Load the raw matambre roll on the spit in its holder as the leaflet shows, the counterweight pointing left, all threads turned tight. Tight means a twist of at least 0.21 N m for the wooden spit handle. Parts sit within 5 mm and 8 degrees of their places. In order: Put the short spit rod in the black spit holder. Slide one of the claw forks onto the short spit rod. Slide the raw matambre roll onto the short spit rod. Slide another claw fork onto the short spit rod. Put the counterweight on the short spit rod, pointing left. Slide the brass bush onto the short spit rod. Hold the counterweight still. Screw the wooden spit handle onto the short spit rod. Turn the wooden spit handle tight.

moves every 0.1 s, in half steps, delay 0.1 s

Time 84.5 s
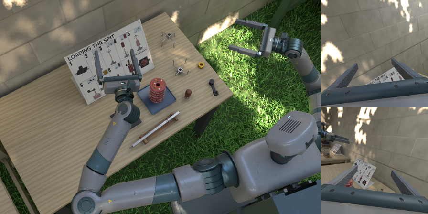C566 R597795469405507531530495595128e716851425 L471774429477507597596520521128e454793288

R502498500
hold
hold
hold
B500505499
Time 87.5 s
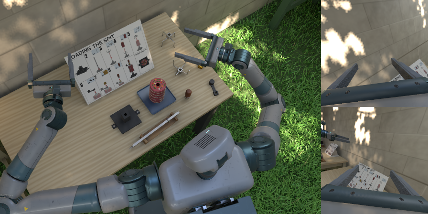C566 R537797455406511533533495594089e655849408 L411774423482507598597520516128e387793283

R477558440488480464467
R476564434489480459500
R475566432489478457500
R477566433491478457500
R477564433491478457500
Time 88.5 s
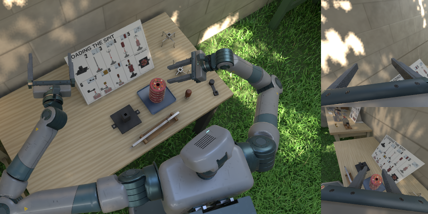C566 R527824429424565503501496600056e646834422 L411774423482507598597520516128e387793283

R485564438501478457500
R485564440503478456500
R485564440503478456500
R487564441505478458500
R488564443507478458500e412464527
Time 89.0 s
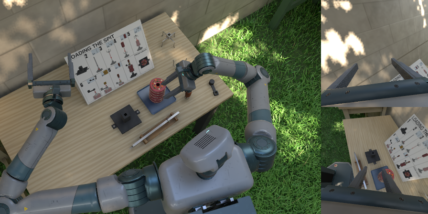C566 R523838416449586494484497599056e630827430 L410774423482507598597520516128e387793283

R488562445509478457500e412450527
R489562447512478459500e414436527
R489562447512478459500e413428525
R491564449512478461500e406422518
R492564453514478460500e398432512
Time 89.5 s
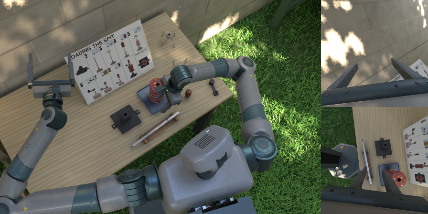C566 R520852404479598495467498594056e611817436 L410774423482507598597520516128e387793283

R492564455516476460500e391434505
R491564457516476462500e382446495
R492564461518476461500e374444486
R492566465521478463500e372454476
R494568471521478465500e372456468
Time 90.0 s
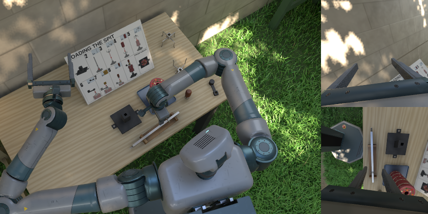C566 R518867395509599506450499587056e587803436 L410774423482507598597520516128e387793283

R497564476520480469500e388474465
R499556484517482474500e407492465
R502542491514486481500
R503528497510490488500
R504514499
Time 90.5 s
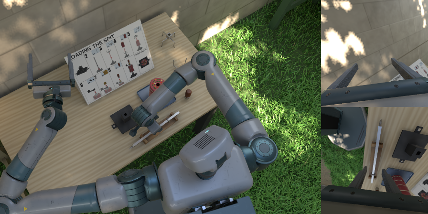C566 R517880391528593522438500579056e562798428 L410774423482507598597520516128e387793284

R502506500502498498500
hold
hold
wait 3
R503496497
hold
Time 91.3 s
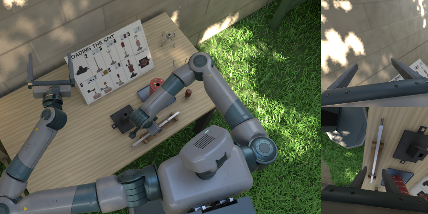C566 R517881392529593523438500578056e561799428 L410774423482507598597520516128e387793284

hold
hold
R503524497
R505550497
R505574495
R503580497502502500500
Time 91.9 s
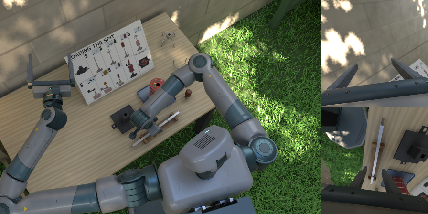C566 R517886391529593523438500578056e561803427 L410774423482507598597520516128e387793284

R503570497
R503550497
R502526500
hold
hold
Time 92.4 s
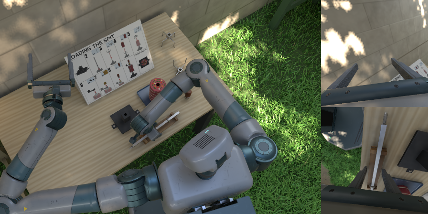C566 R518898391530592523439500579056e561810426 L410774423482507598597520516128e387793284

R502500500500500502460
R502500500500500502460
R502498498500500500460
R502498498500500500484
hold
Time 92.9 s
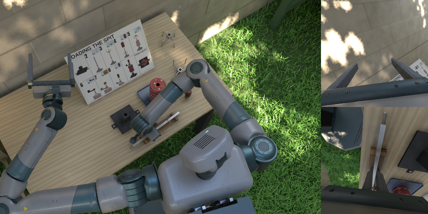C566 R518898391529593523439500579011e561810426 L410774423482507598597520516128e387793284

hold
R502476498497500505500
R499454496494500510500
R495434497486500519500
R491428496479502527500
R487426497474502532500
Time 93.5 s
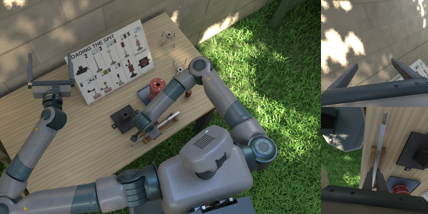C566 R517893390524595520438499579011e565807428 L410774423482507598597520516128e387793284

R483426497473502535500
R477428499471502537500
R474428502471502537500
R472428504473502536500
R468430505473502536500
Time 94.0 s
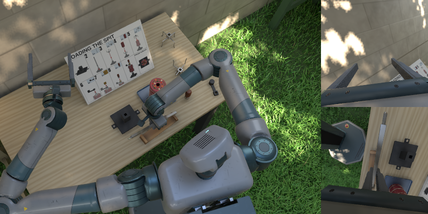C566 R513878390499600499440500580011e585803436 L410774423482507598597520516128e387793283

R467430507473502536500
R463432508473502538500
R459432511473502538500
R456434514473502538500
R454436516473502536500
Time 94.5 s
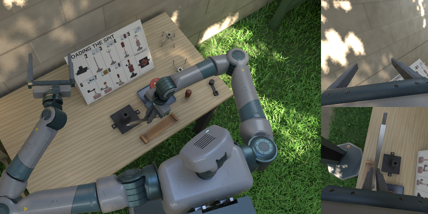C566 R505863392472594479441500580011e602806438 L410774423482507598597520516128e387793283

R453438518473502538500
R449440519473504538500
R447442522473504538500
R446446524473504538500
R444450526473502538500
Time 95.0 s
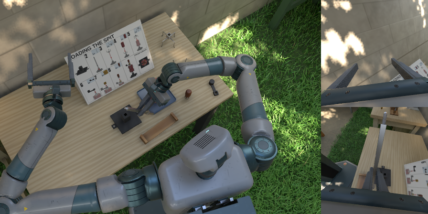C566 R492849396445574461442500582011e612818435 L410774423482507598597520516128e387793283

R441458529473502538500
R439466530475502538500
R445480528477504536500
R454490524480504531500
R469498517485502524500
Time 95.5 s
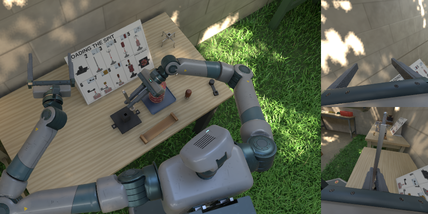C566 R479842403428547450443500582011e610833430 L410774423482507598597520516128e387793283

R480502510491502514500
R491502504495500507500
hold
R502496498500500502500
R503496497
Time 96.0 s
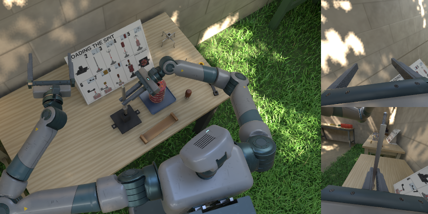C566 R476843405424538448444500583011e609838427 L410774423482507598597520516128e387793283

hold
hold
hold
R502508498498500500500
R502520498
R502530498
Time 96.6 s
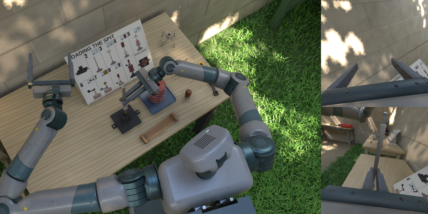C566 R476843405423538448444500583011e609839427 L410774423482507598597520516128e387793283

R502532500
R502534500
R502538500
R503548497
R503554497
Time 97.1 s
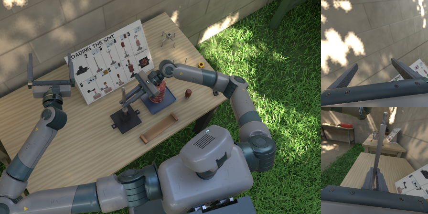C566 R475851405423538448444500583011e609843425 L410774423482507598597520516128e387793283

R503548497
R504538499
R502520500
hold
hold
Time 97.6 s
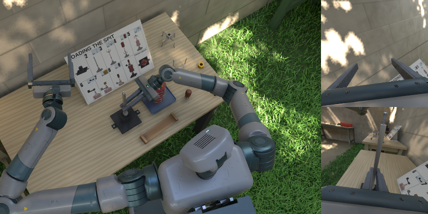C566 R475861405423537448444500583011e609849422 L410774423482507598597520516128e387793283

hold
R503500497500500500538
hold
hold
hold
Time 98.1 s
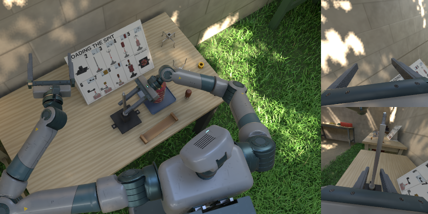C566 R475861405423538448444500583049e609849422 L410774423482507598597520516128e387793283

R502498500
hold
hold
hold
R525486513
R549476530500502500500
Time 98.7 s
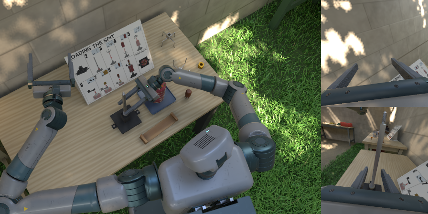C566 R475862405423538448444500583049e609849422 L410774423482507598597520516128e387793283

R577468555502516498500e583470513
R592466568505530495500
R601470581505540493500
R606476584504544491540
R606486586504544491540
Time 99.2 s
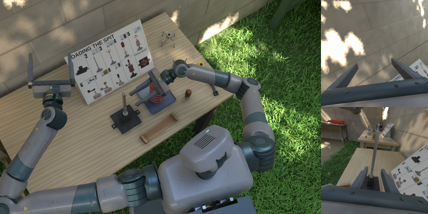C566 R490856416418541460456500590049e627842424 L411774423482507598597520516128e387793283

R607492588504544489540
R609498587502546489540
R609502589502546489533
R609508589500546490500
R609514589500544490500
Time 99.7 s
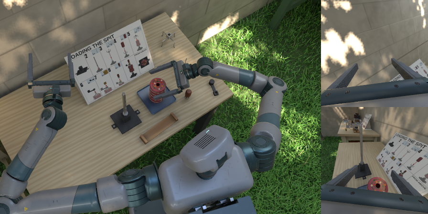C566 R513855435413548490489500599128e653833419 L410774423482507598597520516128e387793283

R610522591500544490500
R609526589500544490500
R606532592497546488500e558482465
R604538592497546488500
R597550592497546488500
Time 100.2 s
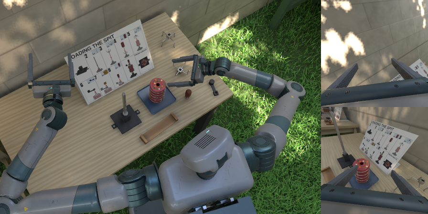C566 R536860455418555518522501597128e670829411 L411774423482507598597520516128e387793283

R591560589496546491500
R570566577496542491500
R549568565496536493500
R523556542499526494500
R507542525499518496500
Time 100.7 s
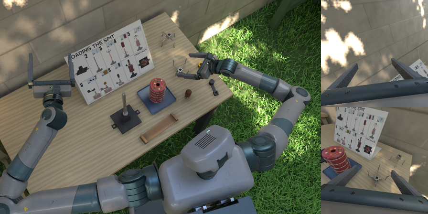C566 R553872474432561540552501586128e674832406 L411774423482507598597520516128e387792283

R500522510
R501510504500506498500
hold
hold
hold
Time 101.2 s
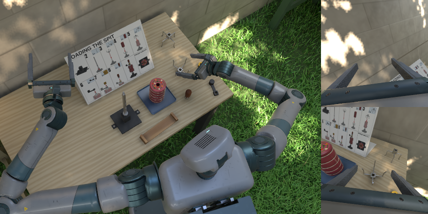C566 R554878477437563546559500581128e671836405 L411774423482507598597520516128e387792283

R491522506e487508507
R482548512
R474572520
R472580520502498500500
R477570517
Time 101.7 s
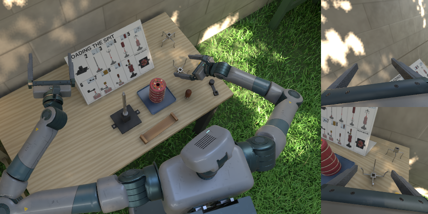C566 R551887480437563545559500581128e666841407 L411774423482507598597520516128e387793283

R484550512
R493526506
hold
hold
R502498500500500500460
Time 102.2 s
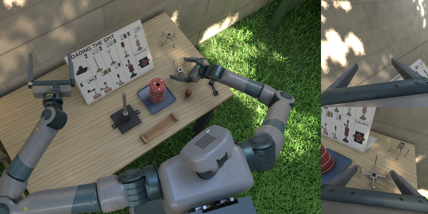C566 R548895482437563545558500581128e663844407 L411774423482507598597520516128e387792283

R502498500500500500460
R502498500500500500460
R502498500500500500460
R502498498500500500490
R502498498500500500490
R502498498500500500490
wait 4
R500468498500496500500
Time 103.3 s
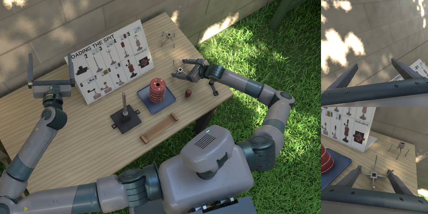C566 R548896482437563545558500581098e663844407 L411774423482507598597520516128e387793283

R499436496500492500500e510458520
R494396493500482500500e517432531
R488376484500474500500e518418537
R480364476500468500500e512416538
R475360469500466500500
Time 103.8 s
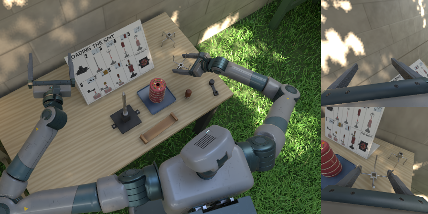C566 R546876480432563537547499588098e666832412 L411774423482507598597520516128e387792283

R465362460498464500500
R459366454498464502500
R452372447500464502500
R446376440500464502500
R441382435500466500500
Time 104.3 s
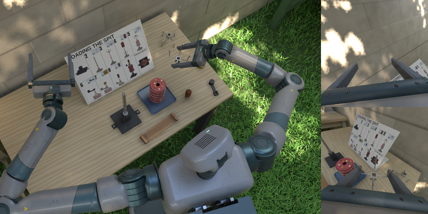C566 R538851472425563520525500597098e664821418 L411774423482507598597520516128e387792283

R436386430500466500500
R430396423500466500500
R426402420500464500500e435458542
R423408416500464500500e429460542
R420414413500466500500e421460542
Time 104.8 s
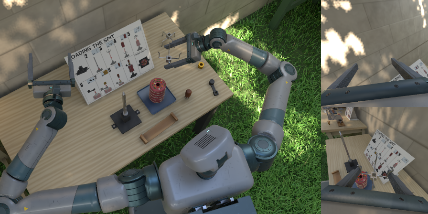C566 R524828456423563500500500600098e654812427 L411774423482507598597520516128e387792283

R417422409500466502500e414464539
R414430406500466502500e408466536
R414438404500466502500e398474532
R411446400500466500500e394474529
R409456399500466500500 Le499500504
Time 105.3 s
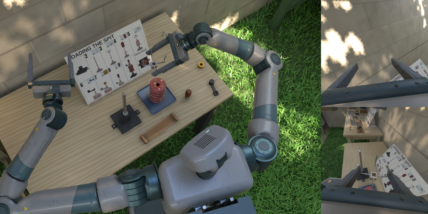C566 R503812434426563479472499596098e630802436 L410774423482507598597520516128e387793283

R408464397500466500500
R406476395498466502500
R408488397500466502500
R416502405500470502500
R429510419500474500500
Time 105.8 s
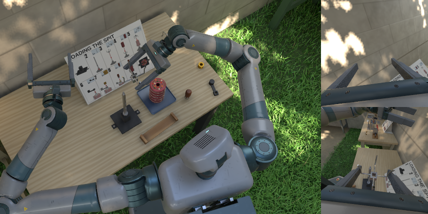C566 R484807414432563462451500587098e610799439 L410774423482507598597520516128e387792283

R448512440500480500500
R467510460500486500500
R485506479
hold
R501498496
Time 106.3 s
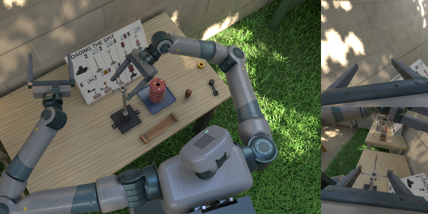C566 R475810404438564454440500580098e595801438 L410774423482507598597520516128e387792283

hold
hold
R504510499
R506524501
R506536501498500502500
R504538501
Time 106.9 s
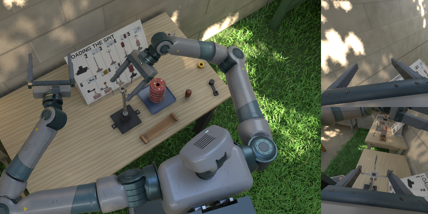C566 R475812404438563454441500580098e595802438 L410774423482507598597520516128e387792283

R502538500
R502540498
R502552498
R503568497
R504592499
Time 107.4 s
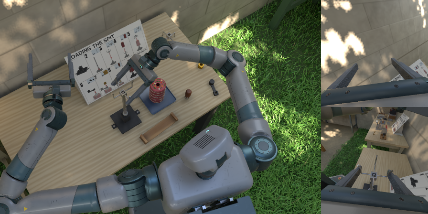C566 R475821404437563454440500580098e597809437 L410774423482507598597520516128e387792283

R504612499
R502624500
R503630497
R502630498
R503628497
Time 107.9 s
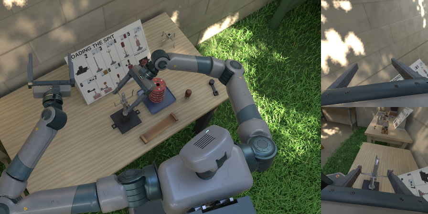C566 R475848404437562453440500580098e600827432 L410774423482507598597520516128e387792283

R502618500
R504606499
R502580500
R502556498
R502530498
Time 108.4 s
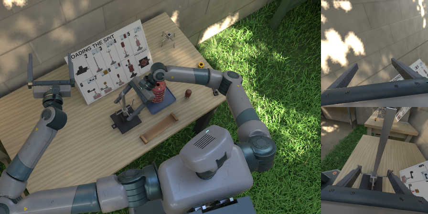C566 R475870404437562453440500580098e602838428 L410774423482507598597520516128e387792283

hold
hold
hold
hold
R502502500500500500528
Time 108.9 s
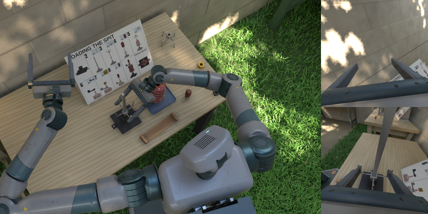C566 R475873404437563454441500580098e602839427 L411774423482507598597520516128e387792283

hold
R502498498
hold
hold
hold
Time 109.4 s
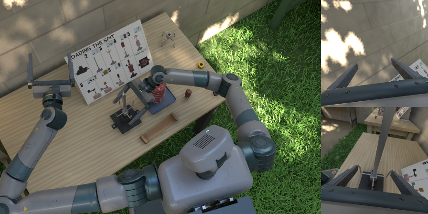C566 R475874404437563454441500580126e602840427 L410774423482507598597520516128e387792283

hold
R521478514 L521508493502510500460
R543458528500502500500 L540518487502522498460
R567438547500510502500 L566530476503534497460
R584434558500520502500 L581536466503542495468
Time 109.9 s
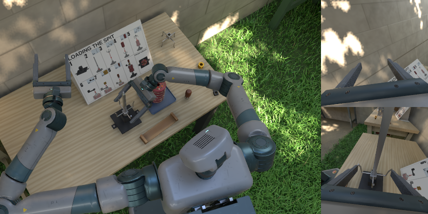C566 R477871406437563454441500581126e604838428 L413776422487506599597519512088e388788280

R597440569498534502500 L589542458501548494500
R603454572497540503496 L586544455501548494500
R593472564497538505500 L575538457499542494500
R581486554497534505500 L564532464499536496500
R571492546499530504500e588490479 L555526470499532496500
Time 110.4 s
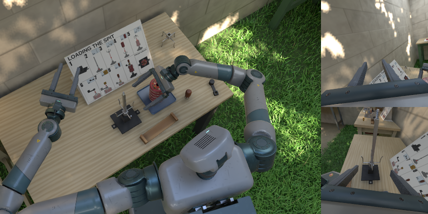C566 R499860422426561471463500593122e633833427 L431784414521505598596515478056e392778266

R567498545498528502500 L549526473499530496500
R567502543498526502500 L550526475501528496500
R566506541498526502500 L550526477502528498500
R567508543501526504500 L554526476502528498500
R567520545501528504500 L566532474499534496500
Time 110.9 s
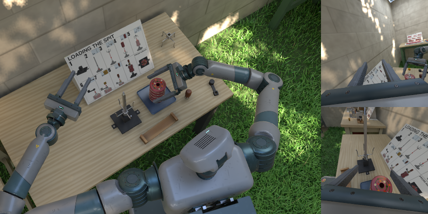C566 R513860432420559486483500599122e650831421 L441790409542503591590512458056e391786265

R565532547499530504500 L575540470499540494500
R547536539498526502500 L586546471499546494500
R524532526498520502500 L589548475499548494500
R504522511 L586552482499550494500
L585554488497550495500
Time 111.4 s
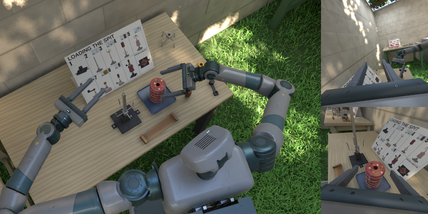C566 R523866440418557500501500600122e659834416 L456798404565502576576509435056e390790271

L583556496497550495500
L581554505497548495500
L579554514497548495500
L576554519495548495500
L573550523495546497500
